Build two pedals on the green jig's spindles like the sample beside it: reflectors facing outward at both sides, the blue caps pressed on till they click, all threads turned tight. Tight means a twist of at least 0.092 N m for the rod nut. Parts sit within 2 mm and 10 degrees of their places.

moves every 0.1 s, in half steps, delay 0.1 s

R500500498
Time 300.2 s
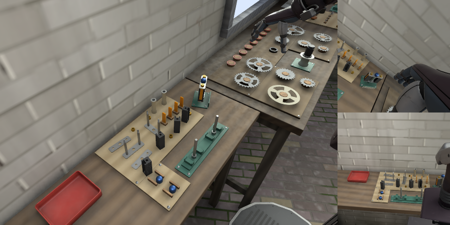C544 R575586411500600500430500571081t513490603i518589604m503590605r489590602l476588586e651526424

Rm500499500
Ri498500500m500484499r500491501l500498501
Ri496500500m500463488r500464495l502480506
Ri496500500m501453468r502446473l505455497
Ri497500500m502465463r502457456l506449473
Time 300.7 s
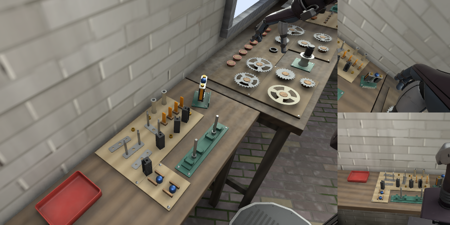C544 R575586411500600500430500571068t513490603i514589604m504552593r489553596l478565591e651526424

Rl503468461
Rl502489471
Rm500499494l501499488
Rr500500496l501500495
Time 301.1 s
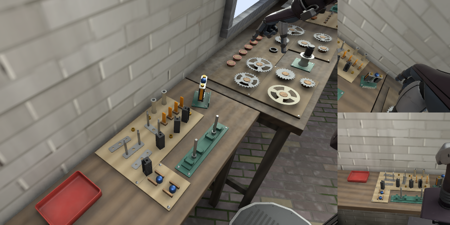C544 R575586411500600500430500571061t513489603i513589604m505537566r491533560l482532554e651526424

Rm500500497r500500498l500500498 B500503501
Rr500500498l500500498 B499511502
Rr500500499l500500499 B499523504
B498534507
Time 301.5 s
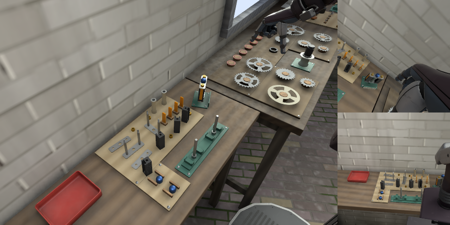C544 R574586409500600499429500571061t513489603i513589604m505537563r491533557l482532551e650526423

B497544509
B496553510
B497559511
B496564513
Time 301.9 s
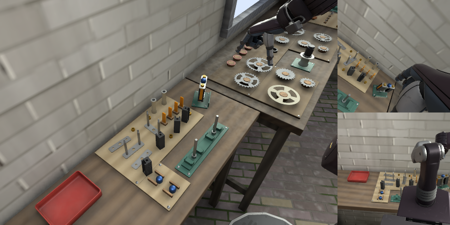C544 R558586392500600500428500569061t513489603i513589604m505537563r491533556l482532551e635526409

B496567513
B495567513
B496566513
B496563513
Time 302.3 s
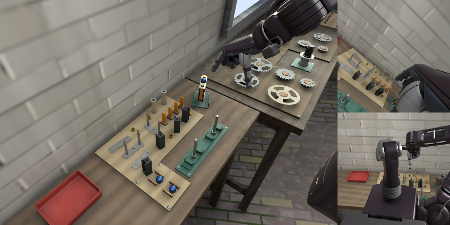C544 R536586367500600500425500566061t513489603i513589604m505537563r491533556l482532551e614526388

B497557511
R500500500 B497550510
B497540508
B498531506
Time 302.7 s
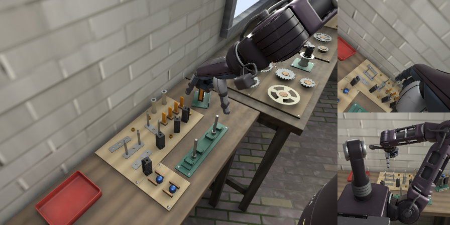C544 R519586345500600500423500564061t513489603i513589604m505537563r491533556l482532551e596526369

B499520504
B500509502
hold
hold
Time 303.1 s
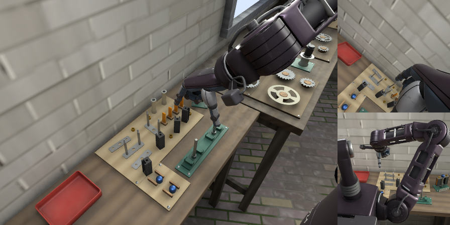C544 R515586339500600500422500563061t513489603i513589604m505537563r491533556l482532551e589526361

hold
hold
hold
R487500516t500505501i500496501
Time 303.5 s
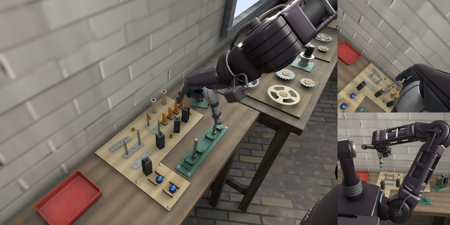C544 R515586340500600500422500563061t513489603i513589604m505537563r491533556l482532551e589526362

R477508541500502500500
R464538569500504500500t500506501i500494501
R455574584500506500500t500506499i500494499
R449594592t500514502i500486502m500500499r500501498l500501499e461554543
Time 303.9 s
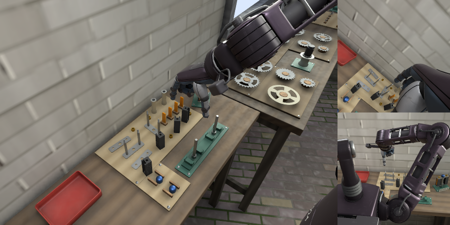C544 R510590349500600500423500564052t513495604i513583605m505537563r491533556l482532551e588529365

R448598594502504500500t500501500i500499499r500501499e459568548
R450596593502504500500t500506500i500495500e461580549
R452598593502506501500t501517499i501484499m500500498r500500498l500500498e463592551
R452598593502506501500t500499498i500501499m500500501r500500501l501500500e463594542
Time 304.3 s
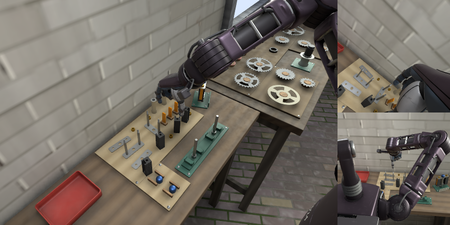C544 R499612371501600500426501567034t513507605i513571605m505537561r491534555l482533549e578547377

R450598593500506502500t500505500i500495500m500500499r500500499l501500499e462586530
R449596592500506502500t500511499i500490498m500500497r500500498l500500498e463590524
R452594587502504501500t499491498i499509498m500500501r500500501l500500501e465588517
R466590567
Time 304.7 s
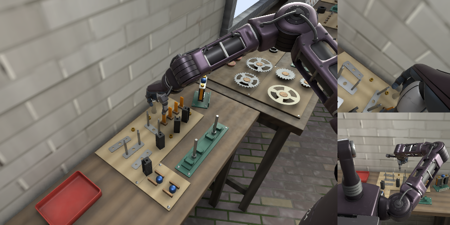C544 R491629387501600499428501569022t513515604i513563604m505537560r492534553l482533548e572560381

R479576540502502501500t499485498r500500502
R491544515i500505499
hold
hold
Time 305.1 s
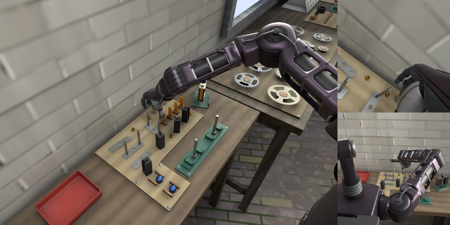C544 R487642395501600500429500570046t512500602i512580603m505537563r492534555l482533550e567572383

hold
hold
hold
R499498496
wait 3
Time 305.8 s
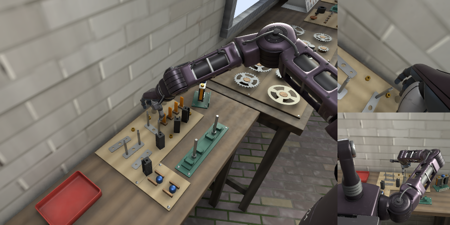C544 R487642395500600500429500570046t512499602i512579603m505537563r492534555l482533550e567572383

R504504499
R504510501
R504522501498500500500
R502530500
R501536498500500500500
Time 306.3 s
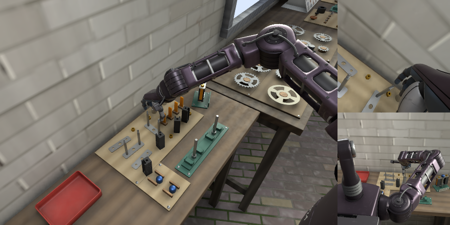C544 R488644395500600500429500570046t512499602i512579603m505537563r492534555l482533550e567574383

R501534496
R500522498
R500508498
hold
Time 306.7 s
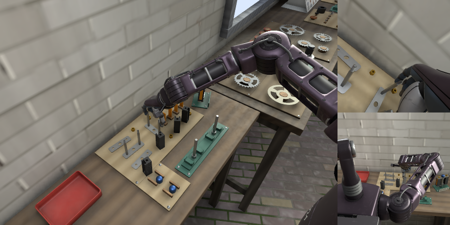C544 R488651395500600500429500570046t512499602i512580603m505537563r492534555l482533550e566578383

Rt500502498i500496496
Rt500505494i500495494
Ri500495494
Rt500504496i500498498
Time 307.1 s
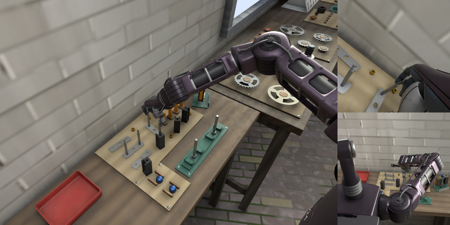C544 R488651396500600500429500570041t512502598i512576597m505537563r492534555l482533550e566578383

Rt501503503i501496503m500500499r500500499l500500499
Rt501506504i501492503m500500497r500500497l500500498
Ri501491502l501500498
Rt500508499i500492498m500500497l501500498
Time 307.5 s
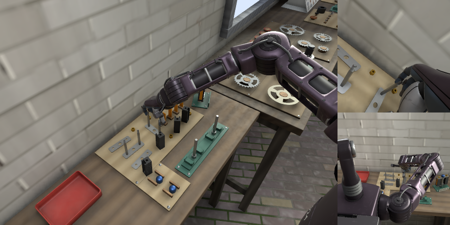C544 R488651396500600500429500570041t513503600i513575600m505537561r492534554l482533549e566578383

Rm500500497r500500498l501500498
Rr500500498
Rm500500497r500500498l500500498
hold
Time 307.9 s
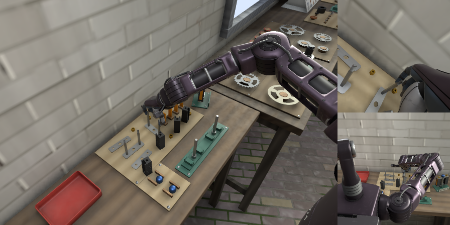C544 R488651396500600500429500570039t513505599i512576598m505537557r492534551l483533546e566578383

R501480496t499505500i501491500m500500497r500500498l500500498e502486500
R503448497500498500500e510464499
R510418498500492500500e526452504
R519400495500484500500t500508500m500501498r500501498l500501499e545446507
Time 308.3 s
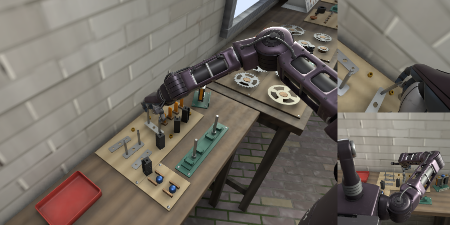C544 R488643396500600500427500569041t512502599i513575598m505537554r492533549l482533544e568572383

R538402494500468500500e569450513
R558416493500450500500e591462518
R575442493500438500500
R582466491500430500500
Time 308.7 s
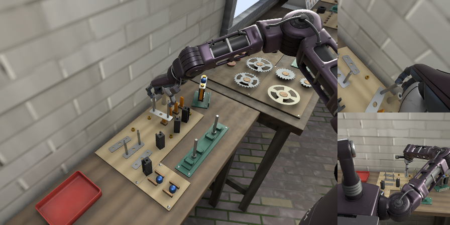C544 R496627395500600500413500549041t512503599i513575598m505538553r492534548l482534544e579565385

R584484491500428500500
R582488491500426500500
R584490491500426498500
R584488491500426498500
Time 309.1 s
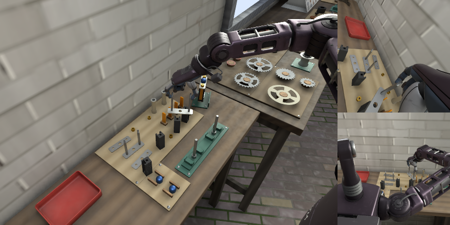C544 R513623393500600500400500502041t512503599i513575598m505538553r492534548l482534544e600569388

R584490491500426498500
R584488491498426500500
R583490493498428499500e538512494
R585490493500426498500
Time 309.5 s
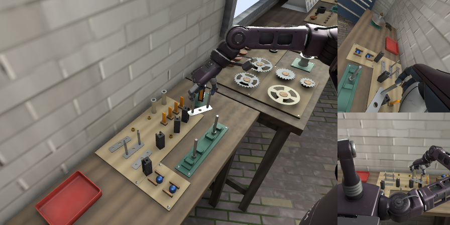C544 R530621392500600500411500454041t512503599i513575598m505538553r492534548l482534544e612575388

R572500492500436498500
R554522492500452498500
R530530496500474498500
R512520497500488498500
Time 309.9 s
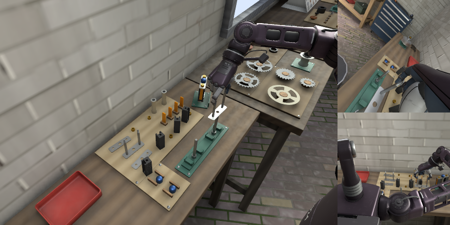C544 R543623391500600500436500424041t512503599i513575598m505538553r492534548l482534544e617577387

hold
hold
hold
hold
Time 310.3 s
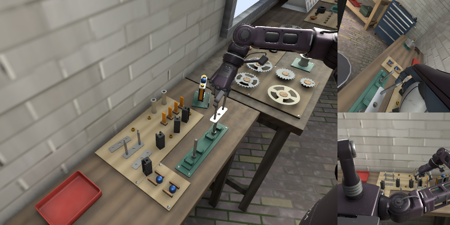C544 R543625391500600500438500422041t512503599i513575598m505538553r492534548l482534544e617578387

R498504499502502500500
R496508499t502508500r500501499l500501499
R496510499502502500500
R498510499
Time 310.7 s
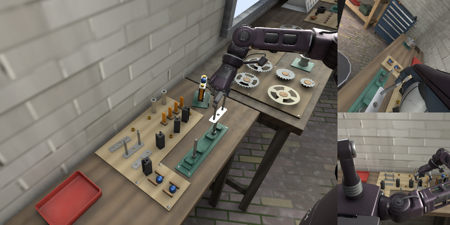C544 R543626391500600501437501422041t513503599i513575598m505538553r492535547l482535543e617578387

R499510496
R499510496
R500506498
hold
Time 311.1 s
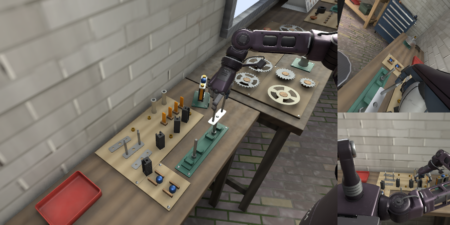C544 R543628391501600501437501422041t513503599i513575598m505538553r492535547l482535543e616579387

Rt499508500r499501500
hold
hold
R499526496
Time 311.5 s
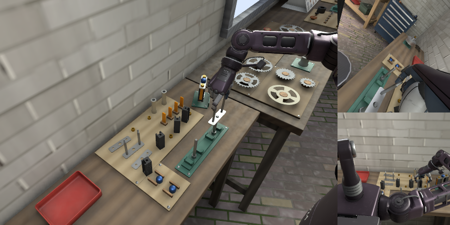C544 R543628391500600501437501422041t512503599i513575598m505538553r491536547l482535543e616579387

R500554498502498500500
R500572498
R500570498
R500560498500498502500e490516502
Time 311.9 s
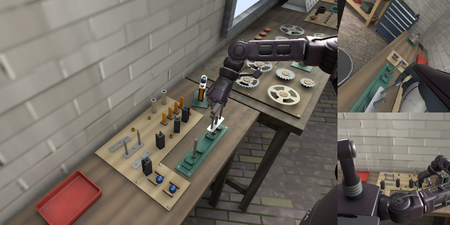C544 R543639391501600502438502422041t512503599i513575598m505538553r491536547l482535543e615582388

R501544498t500506500i500494500e494510501
R501524498t500502500i500498500e496504501
Rt500499501i500501501
Rt500498504i500503504
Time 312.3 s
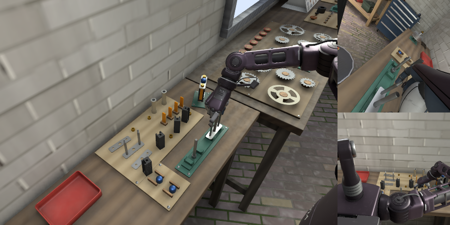C544 R543647391500600502438501421042t512502599i512576599m505538553r491536547l482535543e614584388

Rt501499504
Rt500499503
Rt500499500i500501501m500499504r500500501l500499501
Rm500498506r500498505l500498504
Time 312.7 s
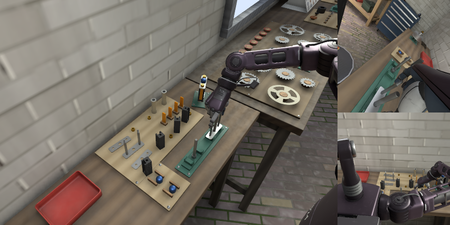C544 R543647391500600502438501421045t513500603i512578602m505538553r491536547l482535543e614584388

Rm500499507r500499504l500499503
Rm500500505r501498504l500500504
Rm500501504r501498503l501499503
Rr500499503l501499503
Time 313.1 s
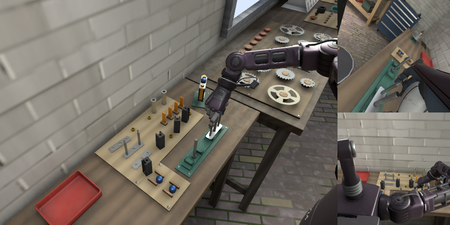C544 R543647391500600502438501421046t512499602i512579603m505536561r492533552l482534548e614584388

R499482496r500500503l501499502
R497454497r500500501
R486428493r500501501l500500501
R466418490500502500500
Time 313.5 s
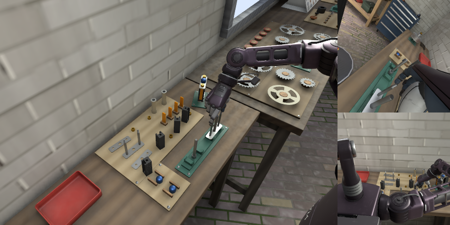C544 R542641391500600502438502421046t512499602i512579603m505537562r492533555l482533549e615583388

R435432482
R403462475500504500500e420472508
R380490469500504498500
R372506469500504500500
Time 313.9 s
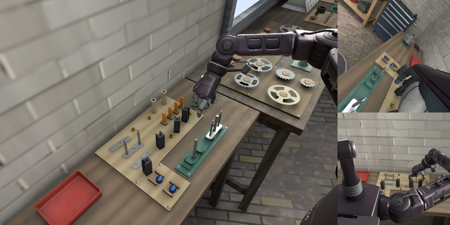C544 R525630387501600502437502423046t512499602i512579603m505537562r492534555l482533550e600577389

R374514466498504500500
R374518466499506502500
R373518464499506502500e378510474
R373518464500506502500
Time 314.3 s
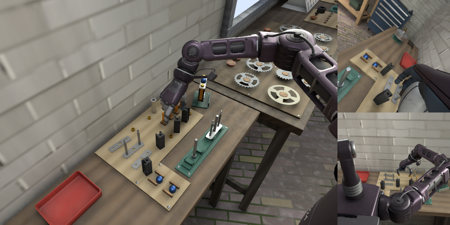C544 R503633382501600501434501425046t512499602i512579603m505537562r492534555l482533550e582578388

R371516465
R374518466500504500500
R396526471500504502500
R429540479500504502500
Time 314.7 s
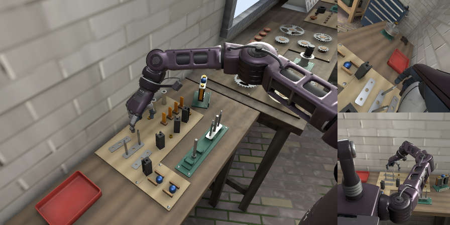C544 R477636376501600500432501426046t512499602i512579603m505537562r492534555l482533550e557583379

R464538489
R486522495
hold
hold
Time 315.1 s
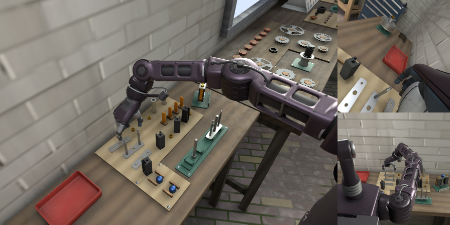C544 R470642374500600500431500427046t512499602i512579603m505537562r492534555l482533550e545589370

R501500498
hold
R501504498
R501512498
R501522498
R501532498
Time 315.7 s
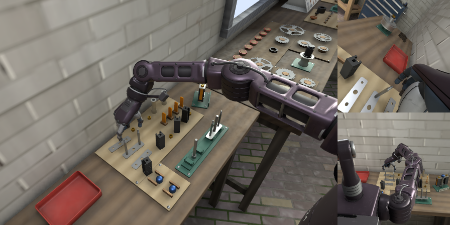C544 R470644374500600500431500427046t512499602i512579603m505537562r492534555l482533550e545590370

R500536498
R499534496
R501520496
R501508498
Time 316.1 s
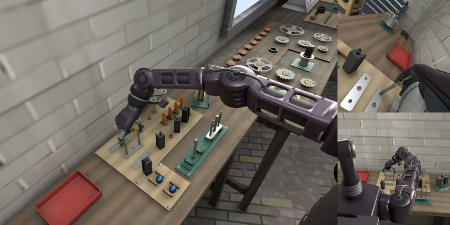C544 R470650374500600500431500427046t512499602i512579603m505537562r492534555l482533550e544594369

hold
Rt500502498i500497496
Rt500505494i500495494
Rt500505494i500495494
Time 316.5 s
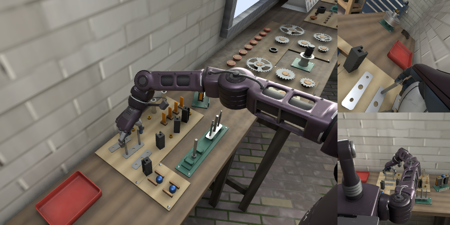C544 R470652374500600500431500427045t512500602i512578602m505537562r492534555l482533550e544595369

Rt500504496i500498498
Rt500503503i500495503m500500499l500500499
Rt500505504i501491503m500500497r500500497l501500498
hold
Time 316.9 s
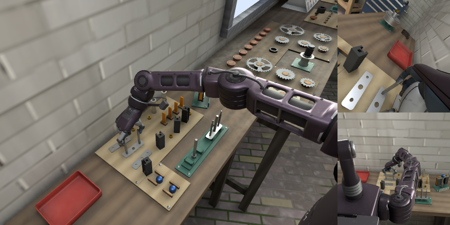C544 R470652374500600500431500427041t513503599i512576599m505537562r492534555l482533550e544595369

Rt500508499i501492498m500500497l501500498
Rt501509499m500500497r500500498l501500498
Rr500500498
Rm500500497r500500498l500500498
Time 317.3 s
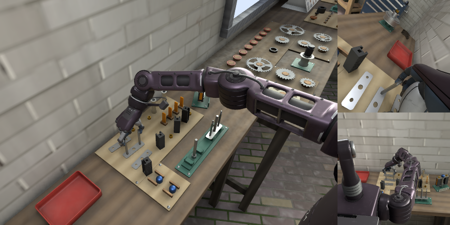C544 R470652374500600500431500427041t513503600i513574598m505537558r492534552l483533547e544595369

hold
R501478496t499506500m500500498r500500498l500500498e505482505
R503444495t499507500m500500498r500500498e510458514
R515412496e531436531
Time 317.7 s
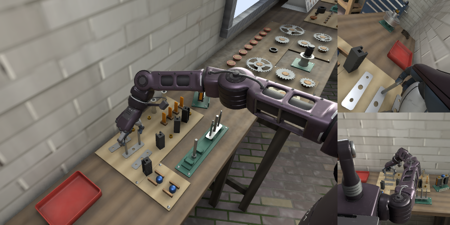C544 R470651374500600500431500427041t513503599i513575598m505537555r492534550l482533545e544594369

R535398493500498500500e548428543
R563404488m500501499r499501499l500501499
R591416483500496500500
R618438478500494500500
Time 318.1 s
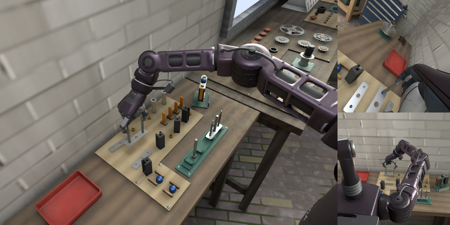C544 R476633373500600501432500427041t512502599i513575598m505537553r492534549l482533544e554580377

R636458475498492500500e635460550
R644474475498494499500t501508500r500501499l500501499e640472538
R646478475498494499500e639482526
R626492476500494498500
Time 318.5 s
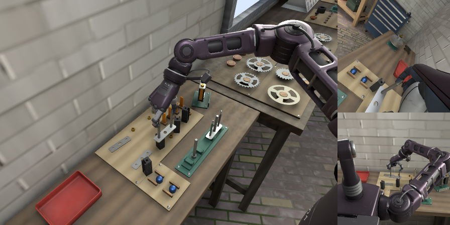C544 R502623369499600501435500424041t512502599i513575598m505538553r491535548l482534543e581571387

R590516481500494498500
R551528489
R521520495
hold
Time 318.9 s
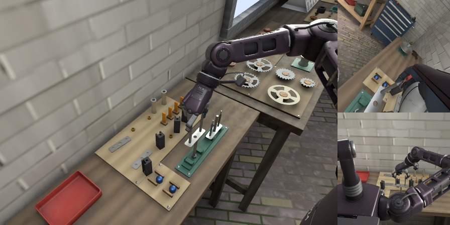C544 R522625365499600500437500422041t513503599i513575598m505538553r491535547l482535543e600573389

hold
hold
R500500498502500500500
R500504498504500499500
